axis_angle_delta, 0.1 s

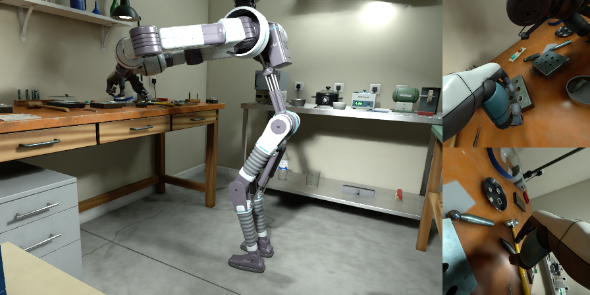R 822 -7 942, -46 -34 -82, 49 -87 9, 18, tips 21 31 153, 23 85 155, 8 55 93. L 778 314 964, 4 -1 -100, -100 7 -4, 18, tips 24 -32 133, 25 -85 135, 8 -54 93. Base. Camera -545 1629 1069, 43 -88 -21, -90 -44 4

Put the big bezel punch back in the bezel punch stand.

right position: 0.0 0.0 -0.8; rotation: -0.68 -0.46 0.57 0.4; gripper: 1.8; thumb: 0.0 0.0 0.0; index: 0.0 0.0 0.0; middle: 0.0 0.0 0.0
left position: 0.0 -0.1 0.0; gripper: 1.8; thumb: 0.0 0.0 0.0; index: 0.0 0.0 0.0; middle: 0.0 0.0 0.0
base: 0.0 0.0 0.0
